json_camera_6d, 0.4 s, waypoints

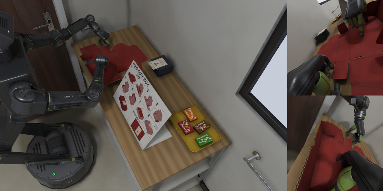R -293 -180 1613, -1 60 80, -17 -79 59, 68, tips 14 -11 123, 14 100 125, 6 44 73, -10 41 65, -21 39 59. L -297 -378 1764, 11 67 73, -84 -33 43, 28, tips 16 -18 106, 16 -76 108, 6 -44 74, -10 -40 66, -21 -39 60. Base. Camera 1188, 3 -61 -79
{"right": {"position": [-0.293, -0.180, 1.613], "rotation": [-0.986, 0.131, -0.105, -0.168, -0.791, 0.588], "gripper": 0.068, "thumb": [0.014, -0.011, 0.123], "index": [0.014, 0.100, 0.125], "middle": [0.006, 0.044, 0.073], "ring": [-0.010, 0.041, 0.065], "little": [-0.021, 0.039, 0.059]}, "left": {"position": [-0.297, -0.378, 1.764], "rotation": [-0.531, 0.660, -0.532, -0.841, -0.331, 0.427], "gripper": 0.028, "thumb": [0.016, -0.018, 0.106], "index": [0.016, -0.076, 0.108], "middle": [0.006, -0.044, 0.074], "ring": [-0.010, -0.040, 0.066], "little": [-0.021, -0.039, 0.060]}, "base": [0.000, 0.000, 0.000]}

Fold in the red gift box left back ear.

{"right": {"position": [-0.293, -0.173, 1.619], "rotation": [-0.986, 0.130, -0.107, -0.168, -0.787, 0.594], "gripper": 0.065, "thumb": [0.015, -0.008, 0.125], "index": [0.015, 0.101, 0.126], "middle": [0.006, 0.044, 0.073], "ring": [-0.010, 0.041, 0.065], "little": [-0.021, 0.039, 0.059]}, "left": {"position": [-0.297, -0.363, 1.782], "rotation": [-0.530, 0.661, -0.531, -0.842, -0.335, 0.424], "gripper": 0.028, "thumb": [0.016, -0.017, 0.106], "index": [0.016, -0.077, 0.108], "middle": [0.006, -0.044, 0.074], "ring": [-0.010, -0.041, 0.066], "little": [-0.021, -0.039, 0.060]}, "base": [0.000, 0.000, 0.000]}
